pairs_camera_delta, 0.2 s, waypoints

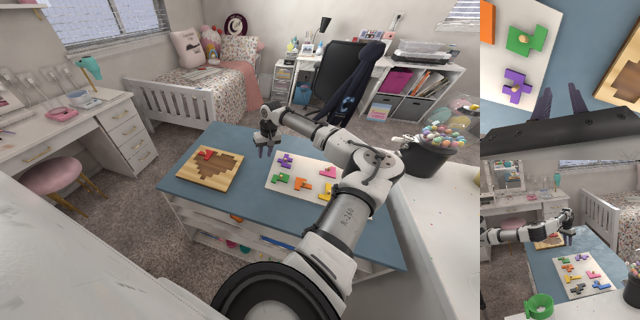R 116 -26 752, 0 71 71, -98 15 -15, 32. Base. Camera 594, 0 -71 -71

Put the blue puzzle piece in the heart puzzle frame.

position x=+53 y=+9 z=-9 rotation rx=-0.2 ry=+0.1 rz=-0.1 | base forward=+0 left=+0 turn_left=+0.0
